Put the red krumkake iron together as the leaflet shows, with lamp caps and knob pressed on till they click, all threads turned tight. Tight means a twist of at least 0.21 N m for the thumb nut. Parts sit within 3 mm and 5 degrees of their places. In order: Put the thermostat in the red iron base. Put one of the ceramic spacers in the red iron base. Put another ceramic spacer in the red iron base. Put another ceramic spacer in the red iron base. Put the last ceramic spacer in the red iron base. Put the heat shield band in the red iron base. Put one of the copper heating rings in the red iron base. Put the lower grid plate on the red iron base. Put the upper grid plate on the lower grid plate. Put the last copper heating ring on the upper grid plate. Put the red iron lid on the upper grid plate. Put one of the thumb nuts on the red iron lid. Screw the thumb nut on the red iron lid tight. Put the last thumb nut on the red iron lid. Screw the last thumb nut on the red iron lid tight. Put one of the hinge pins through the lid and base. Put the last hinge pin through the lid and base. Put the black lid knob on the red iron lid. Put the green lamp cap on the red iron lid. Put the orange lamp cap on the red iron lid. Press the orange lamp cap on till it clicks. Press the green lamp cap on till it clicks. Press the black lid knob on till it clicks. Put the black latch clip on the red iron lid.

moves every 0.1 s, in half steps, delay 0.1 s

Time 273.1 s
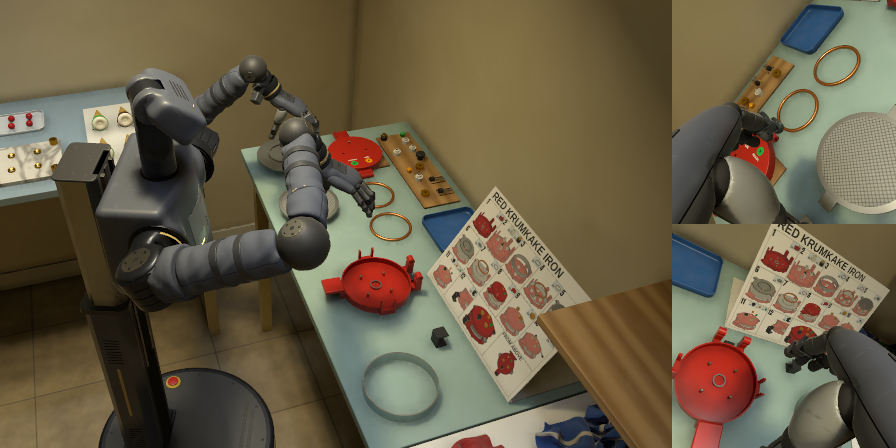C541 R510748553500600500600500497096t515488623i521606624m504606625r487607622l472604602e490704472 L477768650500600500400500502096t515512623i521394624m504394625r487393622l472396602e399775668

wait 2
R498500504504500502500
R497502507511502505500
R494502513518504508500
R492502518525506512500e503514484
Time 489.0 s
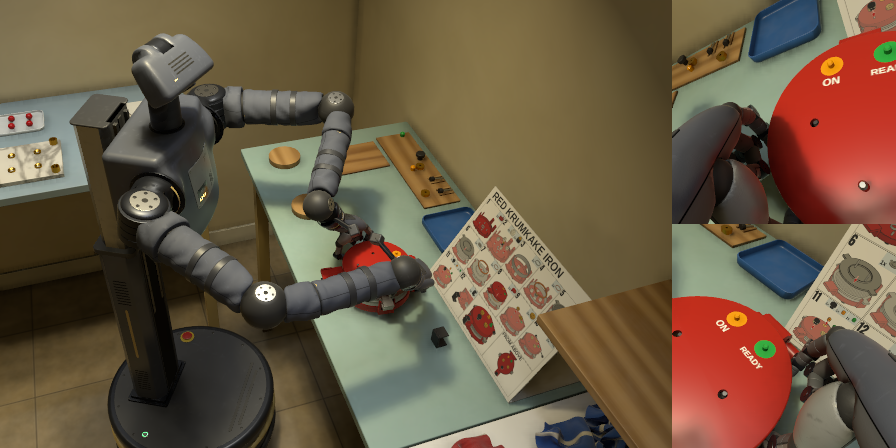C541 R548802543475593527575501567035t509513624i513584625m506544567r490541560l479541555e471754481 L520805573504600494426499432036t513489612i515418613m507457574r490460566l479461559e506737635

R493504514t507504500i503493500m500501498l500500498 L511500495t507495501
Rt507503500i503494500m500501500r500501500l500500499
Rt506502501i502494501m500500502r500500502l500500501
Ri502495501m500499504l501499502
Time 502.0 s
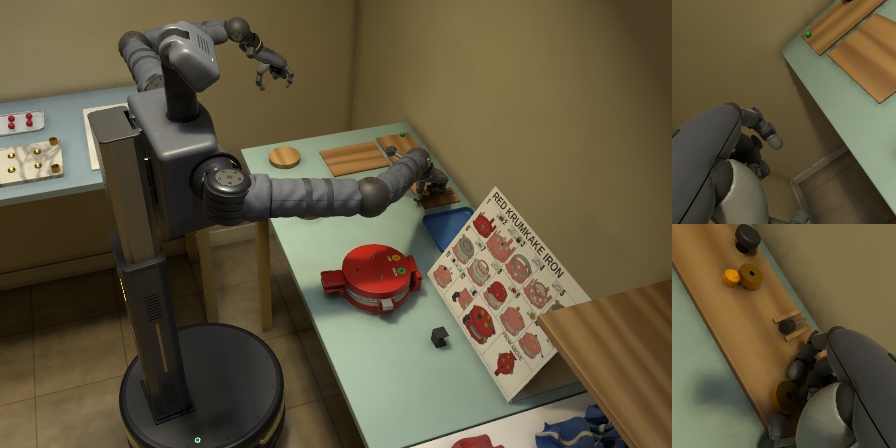C541 R576821653500600500564500576021t517522606i517572607m506543575r490540566l479539560e526752565 L459776731500600500404500471042t515493618i515414620m507457574r490460566l479461559e357742721

hold
Ri501495500
Rt501501500i501495500
Rt501502500
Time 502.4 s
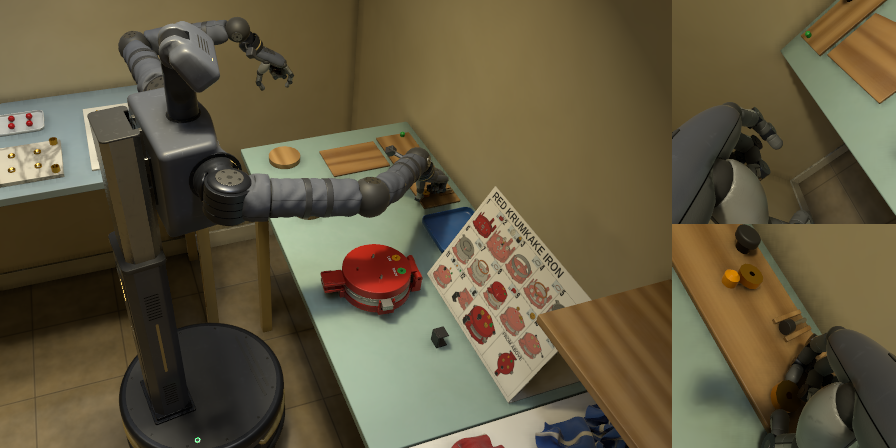C541 R576821653500600500564500576014t517526606i517567608m506543575r490540566l479539560e526752565 L459776731500600500404500471042t515493618i515414620m507457574r490460566l479461559e357742721

Rt500500499i500499499m500500499
Rt500504498i500496498m500500497r500500498l500501498
Rt500507497i501493496r500500497l501500497
Rt500508497m500500497l501500497
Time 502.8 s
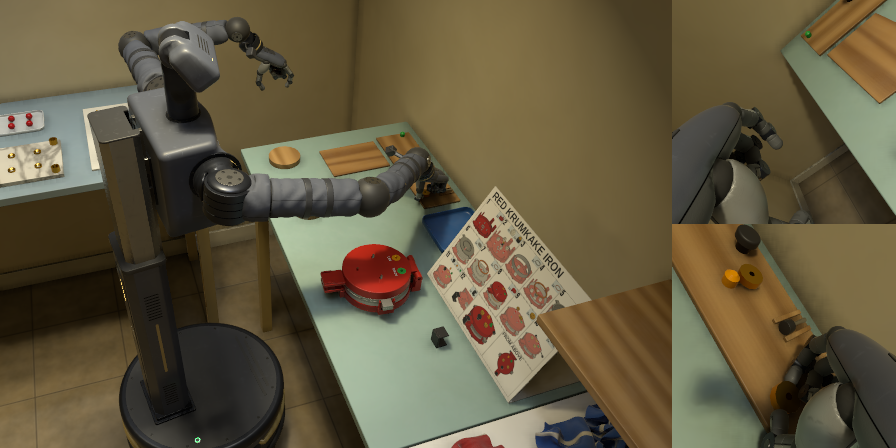C541 R576821653500600500564500576013t517527606i518565607m506544573r490540565l479539559e526752565 L459776731500600500404500471042t515493618i515414620m507457574r490460566l479461559e357742721

Rt501509497i502490496m500500497r500500497l501500497
Rm500500497r500500497
Rm500500497l500500498
Rm500500497r500500497l500500498
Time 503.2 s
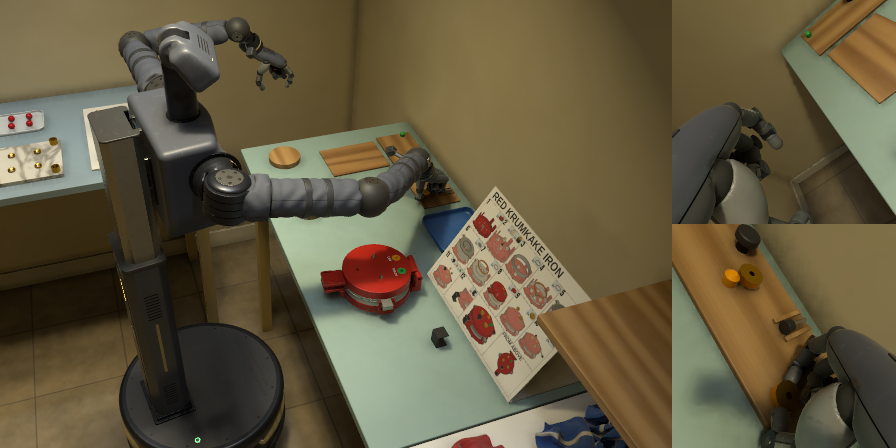C541 R576821653500600500564500576011t518528606i518565607m506544569r490540561l479539555e526752565 L459776731500600500404500471042t515493618i515414620m507457574r490460566l479461559e357742721

hold
R500498498t500508497m500500497r500501497l500501498
R500486498
R500470500m500500497l500501498
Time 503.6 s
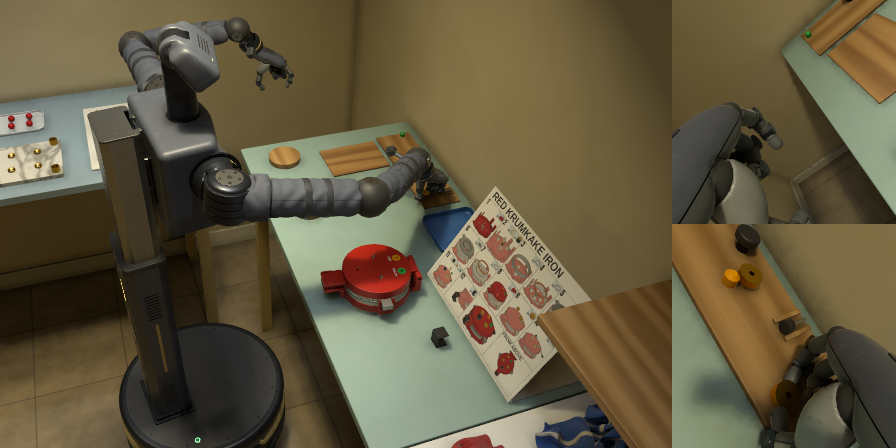C541 R576820653500600500564500576011t518528606i518565607m506544566r490541558l479540553e526752565 L459776731500600500404500471042t515493618i515414620m507457574r490460566l479461559e357742721

R500458500m500501498r499501498e504474493
R498456500e504470493
R500462500
R500474500m500501499r500502499l500501499
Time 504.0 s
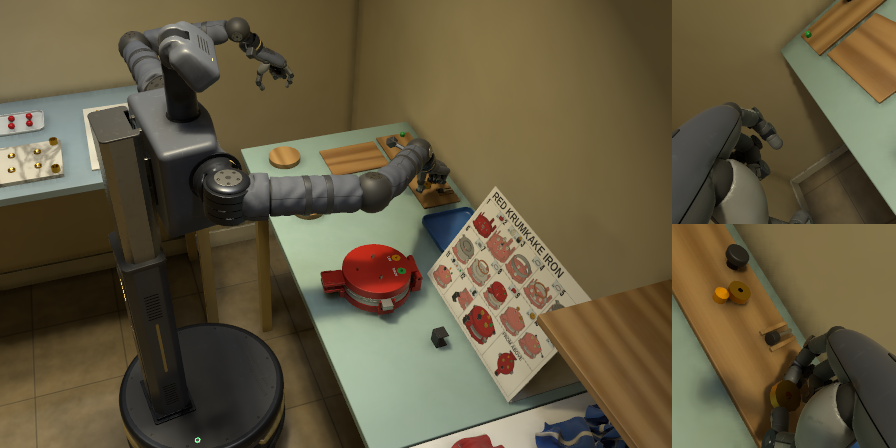C541 R576812653500600500564500576011t518528606i518565607m506544563r490542556l478541551e527747563 L459776731500600500404500471042t515493618i515414620m507457574r490460566l479461559e357742721

R500486498
hold
R500498500
hold
B500500499
B500500490
